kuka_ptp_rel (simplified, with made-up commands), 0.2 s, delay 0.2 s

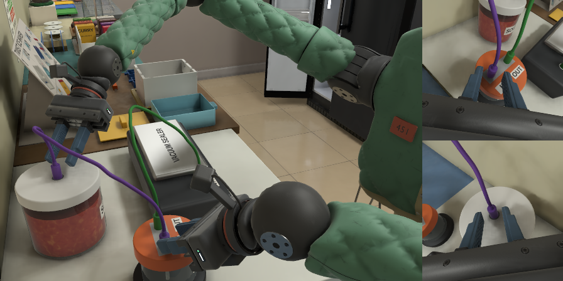R joints -46 125 44 106 -66 21 -3, 876 -287 165, 64 53 -55, 63 -77 -1, 32. L joints 98 43 -91 108 -77 35 -9, 798 -19 128, 29 -79 -55, -94 -34 -1, 32. Torso joints 480. Camera 1015 383 539, -51 -72 -48, -82 58 -1

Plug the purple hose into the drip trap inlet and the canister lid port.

R: PTP_REL {A1 2.29, A2 -1.97, A3 0.57, A4 0.66, A5 0.95, A6 3.03, A7 -0.79}
L: PTP_REL {A1 1.11, A2 1.78, A3 1.36, A4 0.58, A5 2.32, A6 2.05, A7 -1.04}
SET_torso({t1 -1.9})
